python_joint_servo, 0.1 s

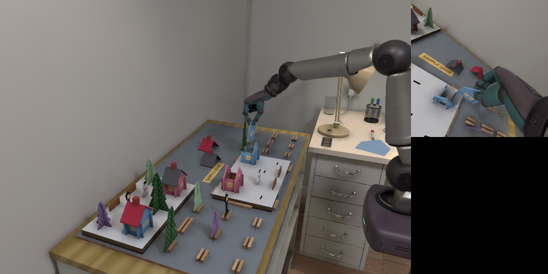R joints 9 17 -17 89 31 41 -41, 588 -152 175, 4 0 -100, 100 0 4, 0, tips 16 39 124, 24 54 125, 6 52 126, -10 42 56, -22 41 51. Torso joints 541. Base. Camera 282 1044 631, 36 -85 -39, -92 -39 0
arm.servo_j([0.152, 0.301, -0.301, 1.553, 0.540, 0.715, -0.713])
arm.gripper.move(0.000)
arm.move_thumb(0.016, 0.039, 0.124)
arm.move_index(0.024, 0.054, 0.125)
arm.move_middle(0.006, 0.052, 0.126)
arm.move_ring(-0.010, 0.042, 0.056)
arm.move_little(-0.022, 0.041, 0.051)
torso.move(0.541)
base.move(0.000, 0.000, 0.000)

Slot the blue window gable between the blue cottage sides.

arm.servo_j([0.055, 0.282, -0.290, 1.613, 0.489, 0.628, -0.606])
arm.move_thumb(0.017, 0.057, 0.118)
arm.move_index(0.022, 0.047, 0.123)
arm.move_middle(0.006, 0.043, 0.121)
arm.move_ring(-0.011, 0.041, 0.056)
arm.move_little(-0.021, 0.041, 0.051)
